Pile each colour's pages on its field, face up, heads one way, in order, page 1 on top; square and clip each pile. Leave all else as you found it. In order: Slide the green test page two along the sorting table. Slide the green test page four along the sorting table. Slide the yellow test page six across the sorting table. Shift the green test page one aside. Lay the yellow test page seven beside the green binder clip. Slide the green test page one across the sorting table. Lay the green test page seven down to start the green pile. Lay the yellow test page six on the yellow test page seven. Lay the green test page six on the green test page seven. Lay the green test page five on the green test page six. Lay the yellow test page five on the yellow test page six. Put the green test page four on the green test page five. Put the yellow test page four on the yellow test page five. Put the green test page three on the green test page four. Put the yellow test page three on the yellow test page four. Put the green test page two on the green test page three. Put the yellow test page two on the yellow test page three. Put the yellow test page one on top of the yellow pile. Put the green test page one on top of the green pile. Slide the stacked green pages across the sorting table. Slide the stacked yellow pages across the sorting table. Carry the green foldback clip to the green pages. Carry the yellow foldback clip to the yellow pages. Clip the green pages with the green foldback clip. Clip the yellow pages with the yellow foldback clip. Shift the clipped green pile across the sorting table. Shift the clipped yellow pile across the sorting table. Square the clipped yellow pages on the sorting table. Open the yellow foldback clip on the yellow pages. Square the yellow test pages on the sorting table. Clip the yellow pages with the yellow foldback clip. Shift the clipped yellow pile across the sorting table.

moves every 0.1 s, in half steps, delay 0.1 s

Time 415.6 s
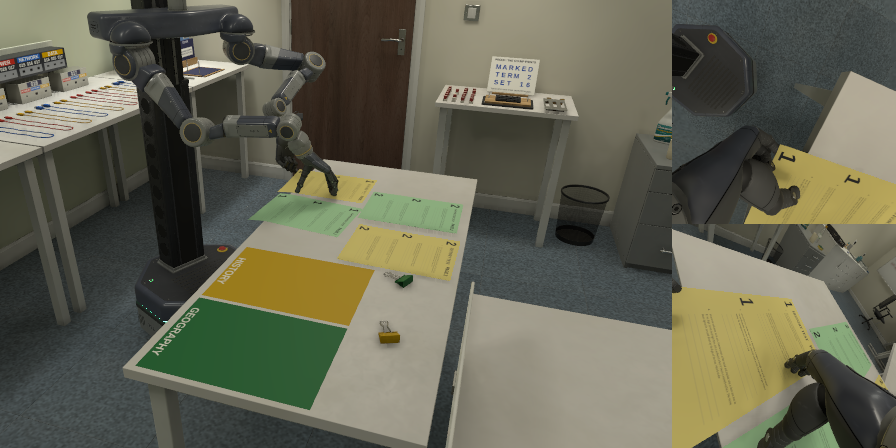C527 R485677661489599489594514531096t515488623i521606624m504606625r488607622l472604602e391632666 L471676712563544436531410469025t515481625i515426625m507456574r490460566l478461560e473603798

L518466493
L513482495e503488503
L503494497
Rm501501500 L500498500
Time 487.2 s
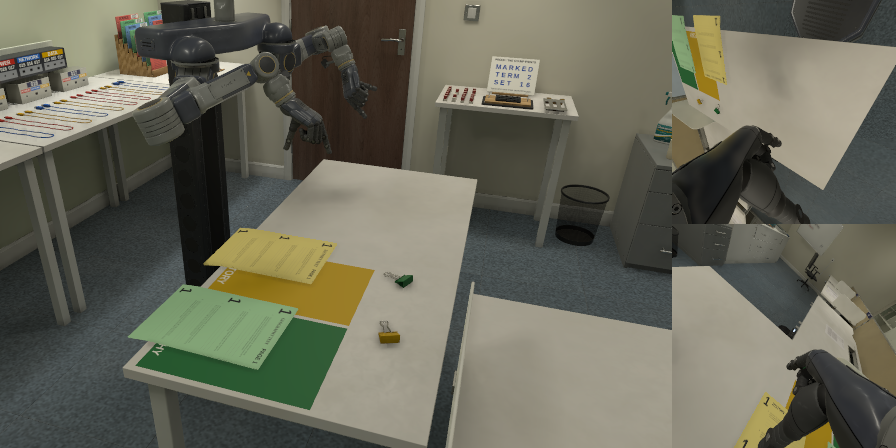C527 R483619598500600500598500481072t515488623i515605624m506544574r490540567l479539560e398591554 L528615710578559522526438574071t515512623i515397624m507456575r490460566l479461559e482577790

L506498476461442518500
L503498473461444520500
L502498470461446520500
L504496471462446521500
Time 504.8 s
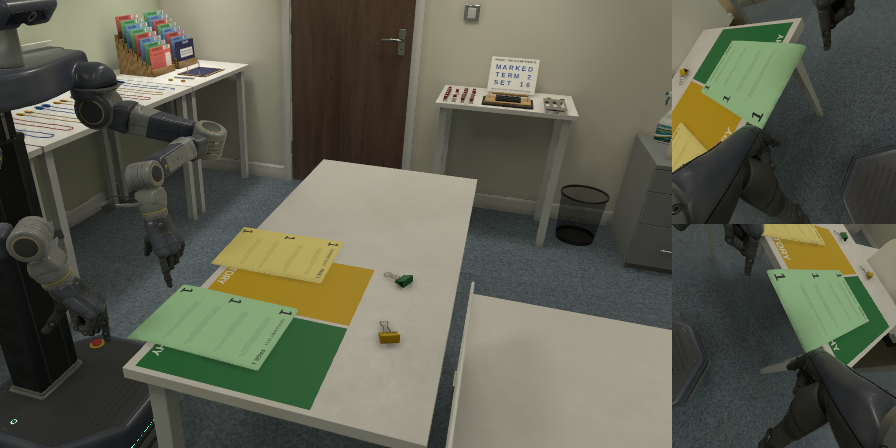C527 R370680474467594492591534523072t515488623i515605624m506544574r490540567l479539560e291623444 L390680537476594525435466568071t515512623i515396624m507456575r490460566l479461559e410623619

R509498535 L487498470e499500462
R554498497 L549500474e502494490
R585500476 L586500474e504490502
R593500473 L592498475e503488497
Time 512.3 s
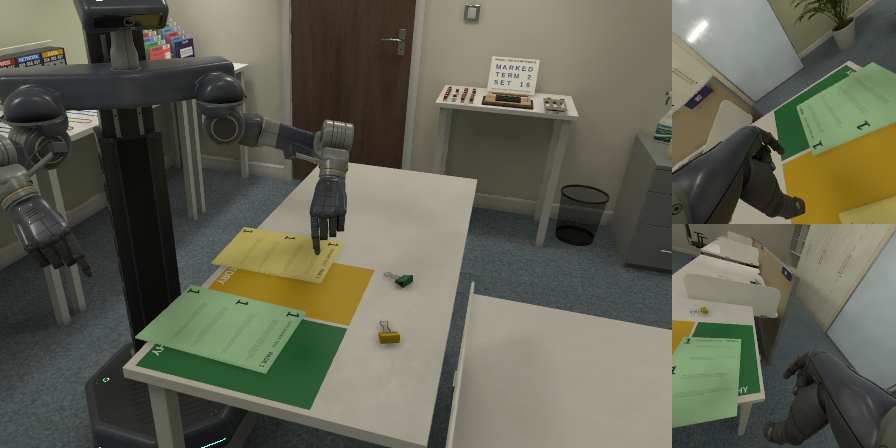C527 R386630461530593520563497423042t515507624i515584625m506544574r490540567l479539560e286620486 L497645516499600500515500599046t515496625i515414626m507456575r490460566l479461559e496625612

R511494505521514472500t500510500i500489500 L586524529499528497500t501483500i502520498m500500497r500500498l500500498e503498493
R511494505520514474500t500509500i500495500 L586524529499528497500t500495500i500501500m499500500r500501500l500501500
R513494506520514474500t500498500r500500499 L586524529501528498500
R511496505519514476500t501509498i501487497m500500499r500500498l500501499e504536521 L586524529500528500500r500500501l500500501
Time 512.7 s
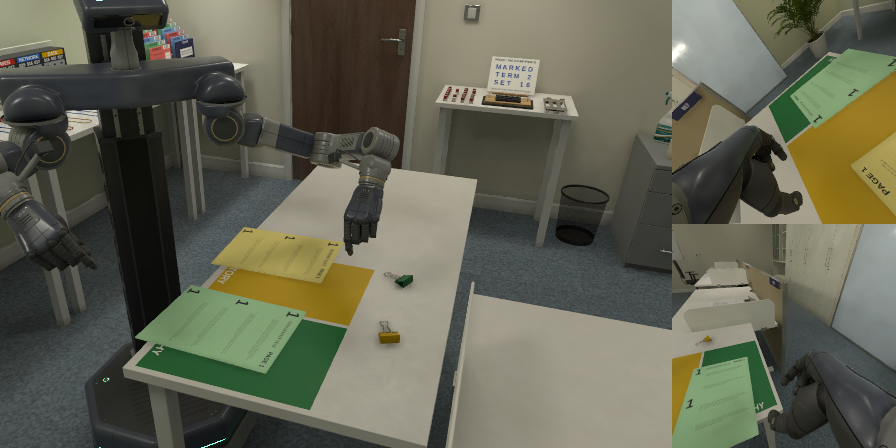C527 R390628462551580530554498416022t515520624i515571625m506544574r490540567l479539560e286630490 L516651522500600500536501593029t515486625i516427625m506456573r490460565l479461558e496625610

R505498504513508486500t500501500i500498500m500500501r500500499e501520513 L586524529500528500500
R501498503504502495500t501511498i501490498m500500499l500500499 L584524528501526498500
Rt502525493i503479492m500500497r500501498l500500498 L576522527501524498500i500499500
Rt500502500i500498500m500499500r500500501l500500501 L568520524501522498500
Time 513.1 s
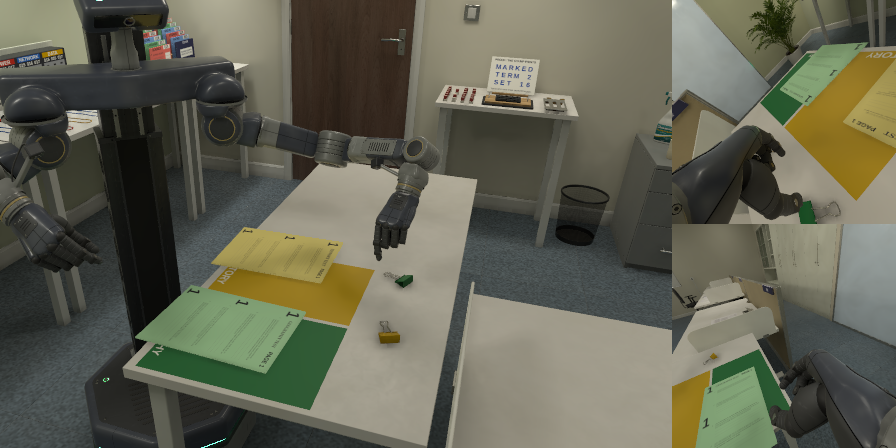C527 R392627463562571534548500412015t516525624i516566625m506544574r490540565l479539559e287635493 L535656528499600500554501584038t515489624i515417625m506456574r490460566l478461559e500620601

Rt499492502i498511503m500500502r500500501l500500501 L553514519501518498500
Rm500500502 L526506511
hold
hold
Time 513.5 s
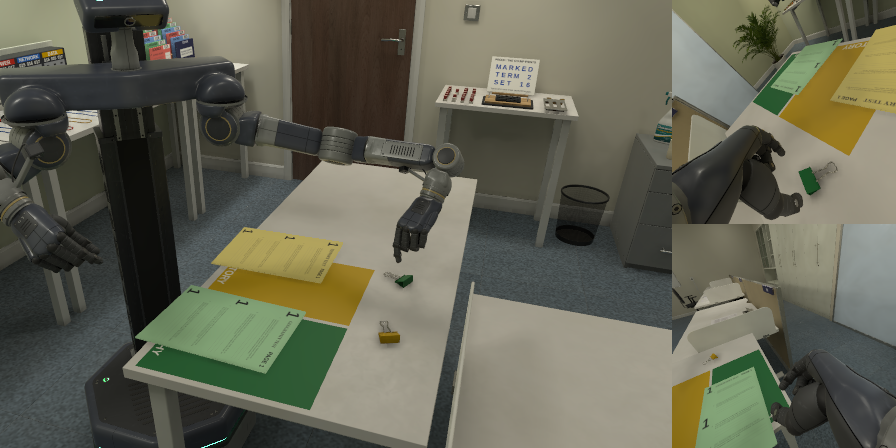C527 R393627463562571534548500412013t515527624i515566625m506544574r490540566l479539559e287635493 L546660532499600500565501576038t515490624i515417625m506456574r490460566l478461559e502614588

L499498502
R497500501
hold
hold
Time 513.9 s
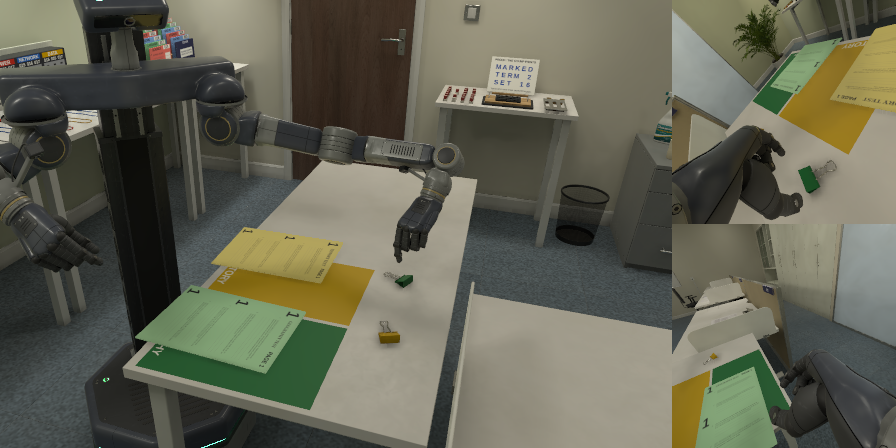C527 R392627463562571534548500412017t515524624i515569626m506544574r490540566l479539559e287635493 L547660532500600500564500576038t515490624i515417625m506456574r490460566l478461559e502614588

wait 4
L496498500
hold
hold
L497534501
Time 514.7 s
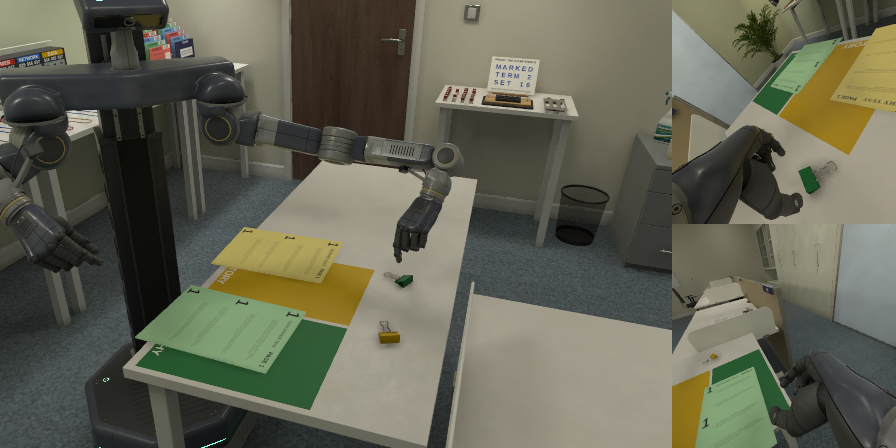C527 R392627463562571534548500412017t515524624i515569626m506544574r490540566l479539559e287635494 L546660532500600500564500577038t515490624i515417625m506456574r490460566l478461559e502614589

L499566502
L499568502
L499552502499500497500e498516495
L497542501
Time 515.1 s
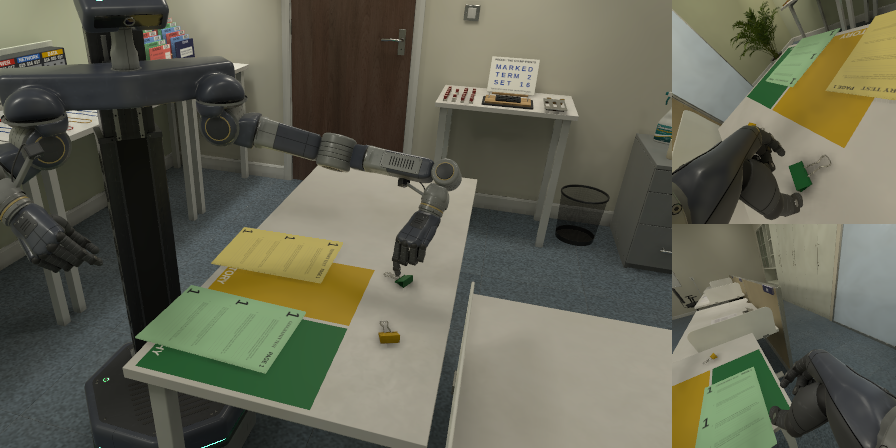C527 R392627463562571534548500412017t515524624i515569626m506544574r490540566l479539559e287635494 L547671532499600500564500577038t515490624i515417625m506456574r490460566l478461559e501619587

L497534503
L497518501
hold
L497498501
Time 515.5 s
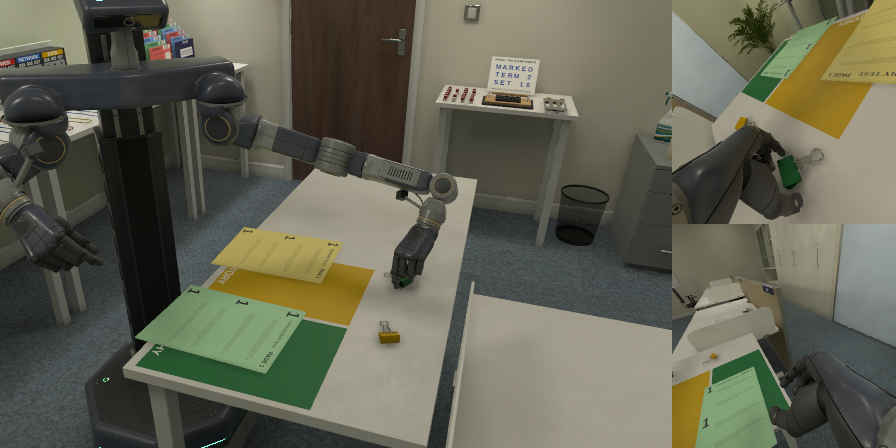C527 R392627463562571534548500412017t515524624i515569626m506544574r490540566l479539559e287635494 L546679532500600500564500577038t515490624i515417625m506456574r490460566l478461559e500621587

hold
Lt500496500i500504500
Lt500495500i500505500
Li500505500
Lt500496500i500505500
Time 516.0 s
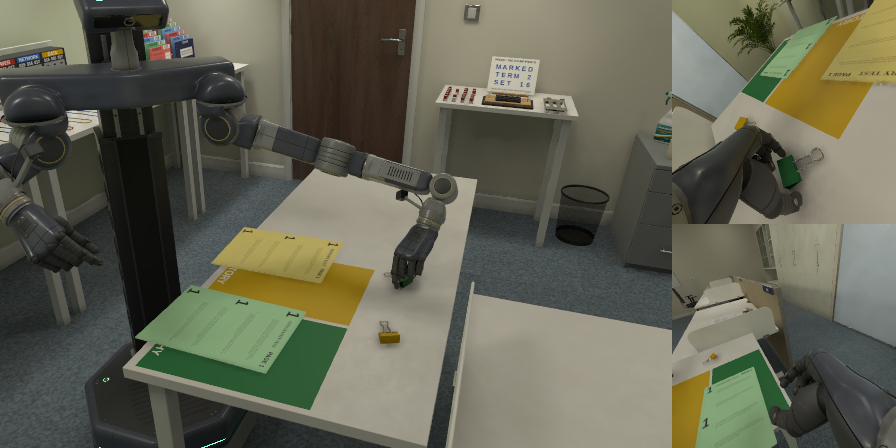C527 R392627463562571534548500412017t515524624i515569626m506544574r490540566l479539559e287635494 L546679532501600500564500577034t515487624i515420625m506456574r490460566l478461559e500621587

Lt500496500i500505500
Li500505500
Lt500496500i500505500
Lt500496500i500505500
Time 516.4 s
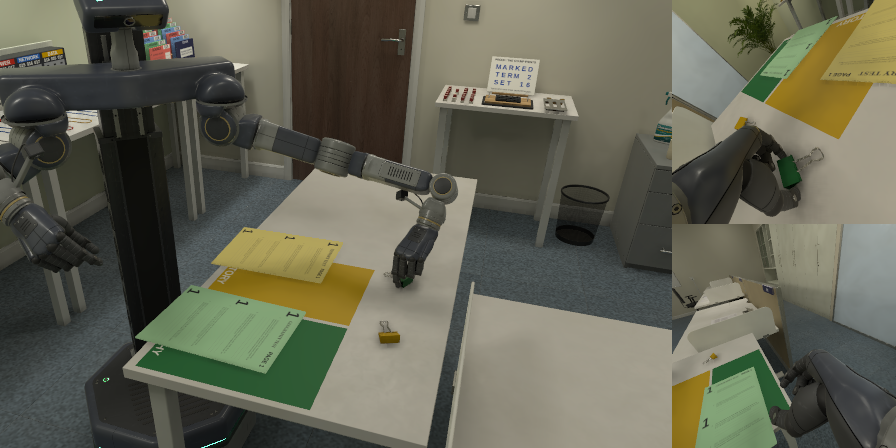C527 R392627463562571534548500412017t515524624i515569626m506544574r490540566l479539559e287635494 L546679532500600500564500577027t515482624i515425626m506456574r490460566l478461559e500621587

Lt500496500i500505500
Lt500496500i500506500
Lt501492498i501509498m501500500
Lt502477494i503523493m501500497r500500497l501500498
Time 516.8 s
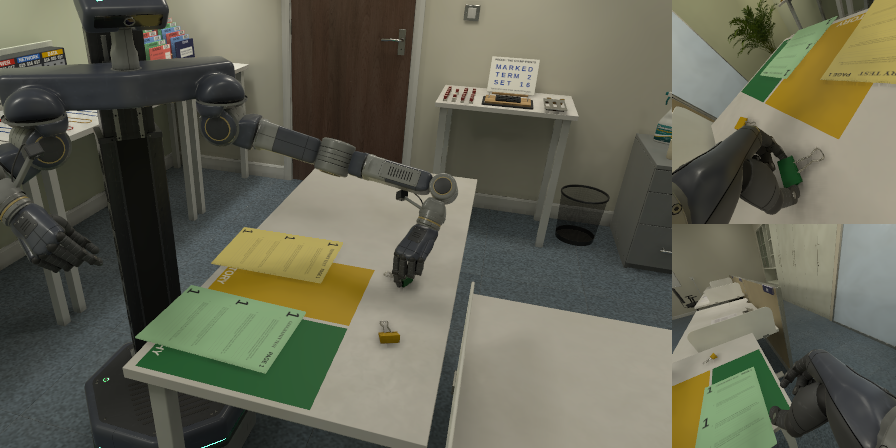C527 R392627463562571534548500412017t515524624i515569626m506544574r490540566l479539559e287635494 L546678532500600500564500577022t515480625i515429626m506456574r490460566l478461559e500621587

Lt503464487i505535485
Lt504461484i506537483m500500497r500500497l501499497
Lt504460483i505537482m500500497r500500497
Lt505460483i505537482m500500497r500500497l501500498
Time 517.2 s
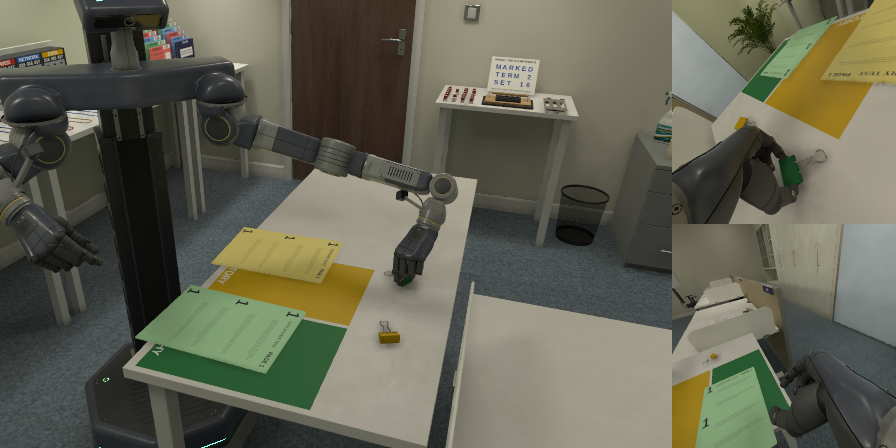C527 R392627463562571534548500412017t515524624i515569626m506544574r490540566l479539559e287635494 L546679532500600500564500577017t515476624i516433624m507456571r490460563l479461557e500621587

Lt505460483i506538482m500500497r500500497l500500498
Lt506459482i506539481m500500497r500500497l500500498
Li506540480m500500497l500500498
L499492502t506458481m500500497r500499497l500499498
